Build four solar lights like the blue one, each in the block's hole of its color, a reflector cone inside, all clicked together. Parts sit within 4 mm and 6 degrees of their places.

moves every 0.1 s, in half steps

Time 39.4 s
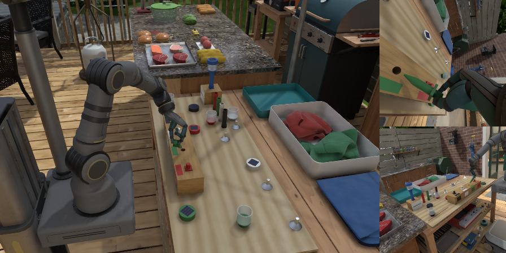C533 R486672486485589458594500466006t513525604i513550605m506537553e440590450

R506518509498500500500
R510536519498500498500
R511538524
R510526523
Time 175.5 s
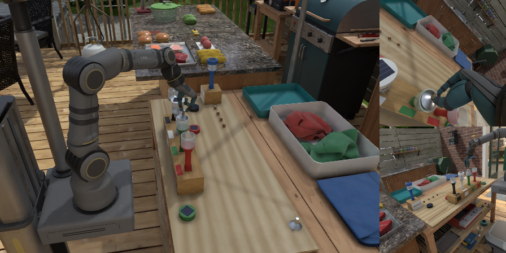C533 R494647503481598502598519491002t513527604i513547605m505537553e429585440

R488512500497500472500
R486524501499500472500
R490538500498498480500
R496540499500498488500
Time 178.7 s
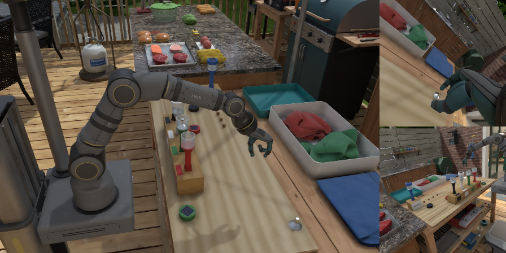C533 R558660448499600500600501491017t513519604i512560605m505537562e454593438

R600546416500500498500
R597552419
R593560422
R588570427
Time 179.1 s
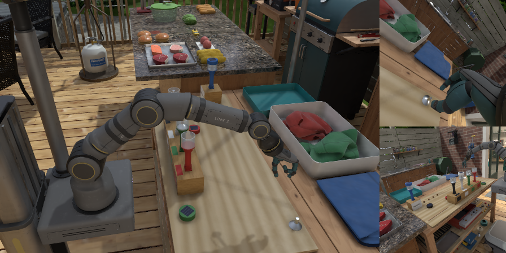C533 R575670433499600500600501491017t513519604i512560605m505537562e470605433

R583582432
R569598444
R555608455
R534602473
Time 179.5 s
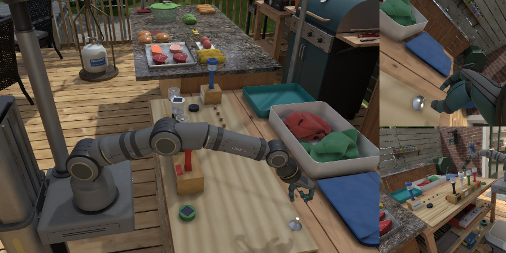C533 R587687423499600500600501491017t513519604i512560605m505537562e482626428

R518586487
R506554497
hold
hold
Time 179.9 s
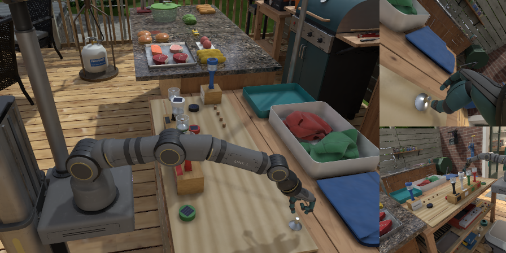C533 R588696422500600500600500491017t513519604i512560605m505537562e485634427

hold
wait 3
R498498502
hold
R498498500
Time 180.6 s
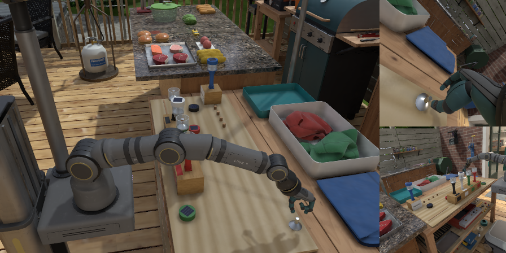C533 R588696423500600500600500491017t513519604i512560605m505537562e485634427

hold
hold
hold
R500524500t500503500i500499500
R502548500t500505500i500496500
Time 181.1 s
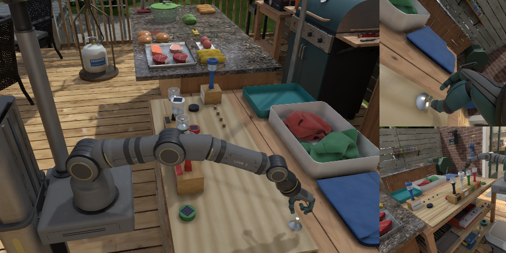C533 R588698423500600500600500491016t513520604i512560605m505537562e485634427

R502554500
R500538500t500504500i500496500
R498520500t500504500i500496500
Rt500504500i500496500
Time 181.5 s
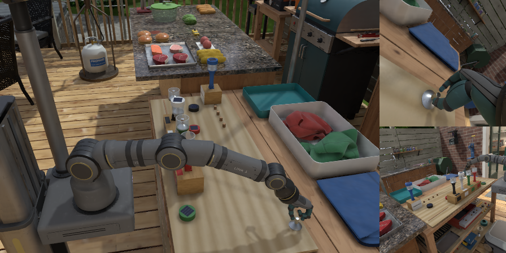C533 R588705423500600500600500491008t513525604i513555605m505537562e486638427

R500502500t500504500i500496500
Rt500504500i501496500
Rt500504500i501496500
Rt500504500i501496500
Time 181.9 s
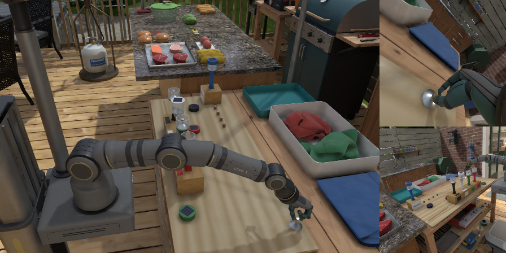C533 R588705423500600500600500491003t513529605i513551605m505537562e486638427

Rt500501500i500499500
Rt500504498i500496498
Rt501509497i501492497m500500497
R500496500t501511496i501490496
R500474500t501510497
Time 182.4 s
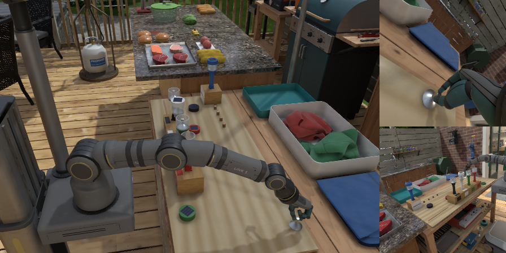C533 R588705423500600500600500491001t513530604i513550605m505537560e486638427

R498448500500504500500m500500497
R489416506500508498500
R478398512500512500500m500500497
R461388519500514500500
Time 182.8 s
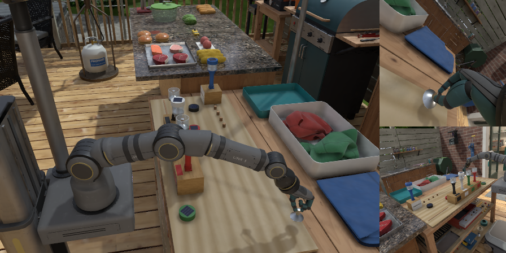C533 R587693424501600500599499487001t513530604i513550605m506537557e483629428

R448390526500514500500
R435396534500514500500m500500498
R426404540500514502500
R419412546500514502500
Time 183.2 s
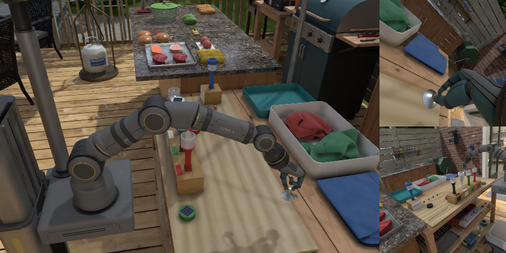C533 R578676429501600500598499480001t513530604i513550605m506537555e473609434

R413420547498514502500m500500498
R408428550498514502500
R406434552500514502500
R404438554500514500500
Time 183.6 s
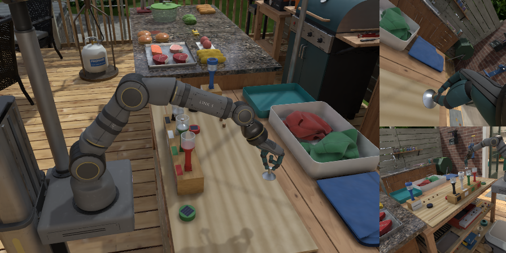C533 R560660438501600500596499471001t513530604i513550605m506537553e458596440

R402442555500514500500
R398446555500514502500
R398452555500514502500
R397454558498514502500
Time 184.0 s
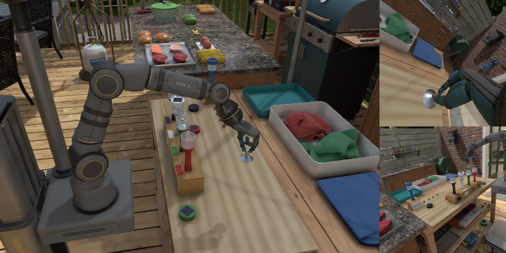C533 R542651448501600500593499462001t513530604i513550605m506537553e441587440

R397458558498514502500
R395460560498516502500
R395464560500516502500
R395466560500514500500
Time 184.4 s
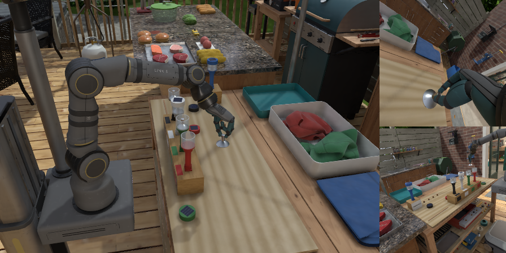C533 R526644458501600500589499455001t513530604i513550605m506537553e429584435

R393470560500514500500
R393476560500514502500
R399482557498514502500
R419498548498512502500
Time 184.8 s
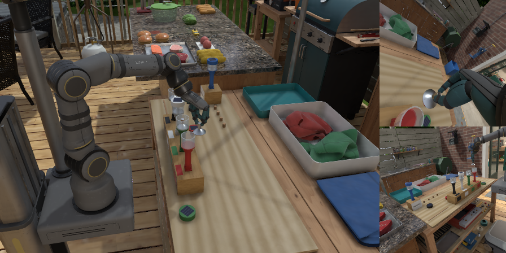C533 R506640468501600500585499447001t513530604i513550605m506537553e421584429

R443512533500510502500
R469516518500506502500
hold
hold
